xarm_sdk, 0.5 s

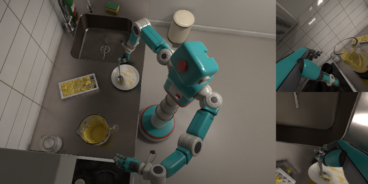R 133 -437 30, 95 -6 -29, -29 10 -95, 0, tips 10 28 82, 17 34 83, 5 35 82, -6 28 37, -14 28 34. L 485 87 333, 10 -51 -86, -60 65 -46, 63, tips 10 8 81, 14 -69 82, 3 -70 83, -8 -70 80, -19 -69 68. Camera 484 107 1153, -26 -24 -94, -77 63 5
right.set_servo_cartesian([132.7, -437.3, 30.0, -107.2, 4.5, -94.8])
right.set_gripper_position(0)
right.move_thumb(10.5, 27.6, 81.9)
right.move_index(16.8, 33.9, 83.0)
right.move_middle(4.6, 34.7, 82.1)
right.move_ring(-6.3, 28.0, 37.2)
right.move_little(-14.3, 27.8, 33.8)
left.set_servo_cartesian([485.2, 87.4, 333.0, -151.9, -13.8, -144.5])
left.set_gripper_position(850)
left.move_thumb(9.9, 7.6, 81.3)
left.move_index(13.9, -69.5, 82.1)
left.move_middle(2.6, -69.8, 82.7)
left.move_ring(-8.3, -70.2, 80.2)
left.move_little(-18.6, -68.7, 67.6)

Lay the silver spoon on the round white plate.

right.set_servo_cartesian([133.2, -436.9, 25.7, -107.2, 4.4, -94.8])
right.set_gripper_position(5)
right.move_thumb(16.1, 52.9, 66.8)
right.move_index(12.2, 22.2, 77.3)
right.move_middle(2.8, 20.9, 73.1)
right.move_ring(-6.4, 27.7, 37.1)
right.move_little(-14.0, 27.4, 33.8)
